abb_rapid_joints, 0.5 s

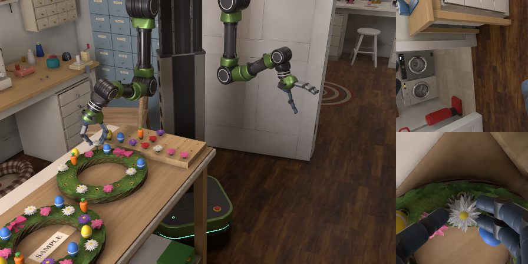R joints 36 0 114 -27 -84 -140, 389 -507 956, 0 0 -100, -17 99 0, 28, tips 0 -23 144, 12 23 146, -12 22 146. L joints 30 -8 132 0 -108 0, 458 438 1048, 71 41 -56, -49 -28 -83, 126, tips 0 75 145, 12 -74 147, -12 -74 147. Torso joints 706. Base. Camera 1951 -511 1795, -85 25 -47, 28 96 0
T_ROB_R: MoveAbsJ [36.2,0.2,114.0,-26.6,-83.7,-140.3], vmax, fine, tool0;
T_ROB_R: g_MoveTo 28.1;
T_ROB_R: Set_thumb [0.0,-22.5,144.5];
T_ROB_R: Set_index [11.5,22.8,146.4];
T_ROB_R: Set_middle [-11.5,22.5,146.4];
T_ROB_L: MoveAbsJ [29.9,-7.9,132.0,0.0,-108.4,0.2], vmax, fine, tool0;
T_ROB_L: g_MoveTo 126.1;
T_ROB_L: Set_thumb [0.0,75.2,145.4];
T_ROB_L: Set_index [11.5,-74.1,146.5];
T_ROB_L: Set_middle [-11.5,-74.1,146.5];
Set_torso [706.4];
Set_base [0.0,0.0,0.0];

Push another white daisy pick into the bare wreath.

T_ROB_R: MoveAbsJ [36.3,-1.1,110.2,-27.0,-79.1,-137.9], vmax, fine, tool0;
T_ROB_R: g_MoveTo 13.2;
T_ROB_R: Set_thumb [0.0,-11.6,140.8];
T_ROB_R: Set_index [11.5,12.9,143.4];
T_ROB_R: Set_middle [-11.5,12.5,143.4];
